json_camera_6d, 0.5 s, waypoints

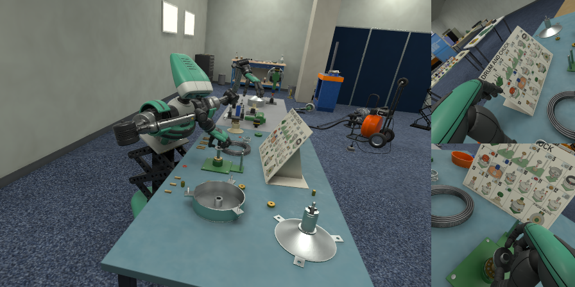R 17 24 1289, -9 81 59, 100 4 9, 24, tips 17 20 107, 17 73 108, 6 44 64, -10 43 57, -22 41 52. L 221 -298 1569, -6 98 21, -69 -19 70, 96, tips 15 12 123, 21 -106 124, 4 -106 125, -13 -107 122, -28 -104 102. Base. Camera 598, 8 -93 -37
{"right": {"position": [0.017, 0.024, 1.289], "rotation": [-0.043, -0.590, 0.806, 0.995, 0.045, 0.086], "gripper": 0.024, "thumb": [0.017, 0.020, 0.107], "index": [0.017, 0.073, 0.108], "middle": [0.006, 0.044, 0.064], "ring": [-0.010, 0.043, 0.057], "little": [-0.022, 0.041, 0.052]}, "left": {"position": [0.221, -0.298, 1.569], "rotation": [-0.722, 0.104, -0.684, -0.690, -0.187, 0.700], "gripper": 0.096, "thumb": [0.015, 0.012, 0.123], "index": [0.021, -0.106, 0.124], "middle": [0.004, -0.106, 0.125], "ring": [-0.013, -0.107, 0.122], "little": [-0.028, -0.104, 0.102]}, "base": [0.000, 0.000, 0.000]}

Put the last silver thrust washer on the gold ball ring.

{"right": {"position": [0.016, 0.037, 1.295], "rotation": [-0.026, -0.717, 0.697, 0.995, 0.045, 0.084], "gripper": 0.019, "thumb": [0.017, 0.023, 0.106], "index": [0.017, 0.069, 0.107], "middle": [0.006, 0.044, 0.064], "ring": [-0.010, 0.042, 0.057], "little": [-0.022, 0.042, 0.052]}, "left": {"position": [0.222, -0.299, 1.569], "rotation": [-0.715, 0.111, -0.690, -0.697, -0.188, 0.692], "gripper": 0.096, "thumb": [0.015, 0.012, 0.123], "index": [0.021, -0.106, 0.124], "middle": [0.004, -0.106, 0.125], "ring": [-0.013, -0.107, 0.122], "little": [-0.028, -0.104, 0.102]}, "base": [0.000, 0.000, 0.000]}
